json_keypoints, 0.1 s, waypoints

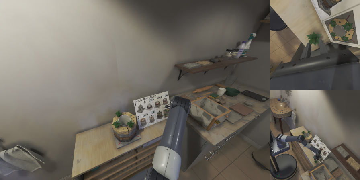R 448 -496 85, 0 0 -100, 97 -25 0, 30. Base. Camera 23 115 829, 77 -34 -54, -40 -92 0
{"arm": {"points": [448.1, -496.2, 205.3, 424.1, -490.0, 85.2, 472.8, -502.8, 85.3]}, "base": [0.0, 0.0, 0.000]}

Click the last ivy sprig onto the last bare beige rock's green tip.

{"arm": {"points": [447.2, -495.9, 204.7, 423.4, -490.0, 84.6, 472.1, -502.8, 84.8]}, "base": [0.0, -0.7, 0.000]}
